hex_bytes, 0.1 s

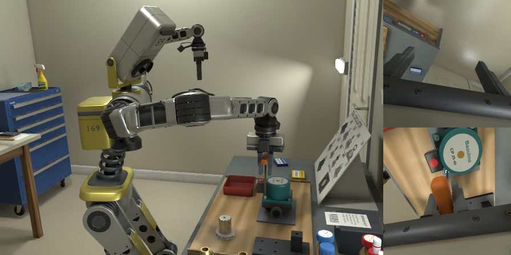R 217 443 1109, 0 100 0, 94 0 -34, 17. L 28 211 1773, 0 100 0, 0 0 100, 110. Base. Camera 615, -1 25 97, 100 4 0

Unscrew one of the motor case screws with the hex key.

7FB8008007FF802569FFE800800800800800800000800800800
